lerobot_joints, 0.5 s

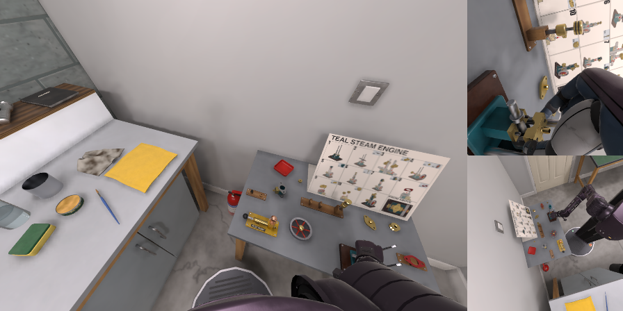R joints -58 26 24 124 -18 -57 36, 139 -471 88, -26 -54 -80, 89 -46 2, 17, tips 12 19 104, 12 58 105, 6 38 53, -9 36 47, -18 35 43. Torso joints 751. Base. Camera 126 -17 710, 66 -11 -75, -17 -99 0
{"j1.pos": -57.9, "j2.pos": 25.8, "j3.pos": 24.4, "j4.pos": 124.3, "j5.pos": -18.5, "j6.pos": -57.4, "j7.pos": 36.0, "grip.pos": 21, "thumb_x.pos": 12.1, "thumb_y.pos": 18.7, "thumb_z.pos": 104.5, "index_x.pos": 12.1, "index_y.pos": 58.2, "index_z.pos": 105.4, "middle_x.pos": 5.8, "middle_y.pos": 37.8, "middle_z.pos": 52.6, "ring_x.pos": -8.8, "ring_y.pos": 36.5, "ring_z.pos": 46.7, "little_x.pos": -18.4, "little_y.pos": 35.2, "little_z.pos": 42.7, "t1.pos": 751.0, "forward.pos": 0.0, "left.pos": 0.0, "turn_left.pos": 0.0}

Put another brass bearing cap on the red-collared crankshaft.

{"j1.pos": -57.4, "j2.pos": 26.0, "j3.pos": 24.2, "j4.pos": 124.1, "j5.pos": -18.4, "j6.pos": -57.7, "j7.pos": 35.9, "grip.pos": 2, "thumb_x.pos": 13.0, "thumb_y.pos": 29.0, "thumb_z.pos": 102.4, "index_x.pos": 13.6, "index_y.pos": 47.7, "index_z.pos": 103.2, "middle_x.pos": 5.8, "middle_y.pos": 37.8, "middle_z.pos": 52.5, "ring_x.pos": -8.9, "ring_y.pos": 36.8, "ring_z.pos": 46.2, "little_x.pos": -18.1, "little_y.pos": 35.2, "little_z.pos": 42.7, "t1.pos": 751.0, "forward.pos": 0.1, "left.pos": 0.0, "turn_left.pos": 0.0}
